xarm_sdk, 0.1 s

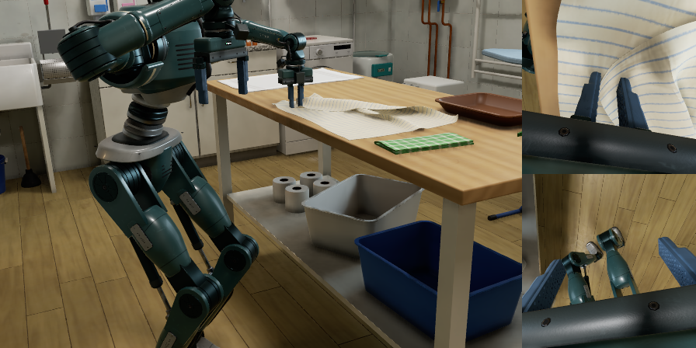R 330 -268 728, 1 0 -100, -34 -94 0, 110. L 246 471 552, 0 -1 -100, 75 66 -1, 21. Camera 860 -1364 944, -36 88 -31, 93 37 -5
right.set_servo_cartesian([329.5, -267.5, 727.8, -179.7, -0.2, -19.8])
right.set_gripper_position(850)
left.set_servo_cartesian([245.6, 470.6, 552.4, -179.4, 0.3, 131.1])
left.set_gripper_position(161)

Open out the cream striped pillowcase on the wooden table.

right.set_servo_cartesian([330.0, -267.1, 727.8, -179.8, -0.2, -19.8])
left.set_servo_cartesian([248.6, 474.1, 550.4, -178.8, 0.7, 131.1])
left.set_gripper_position(84)
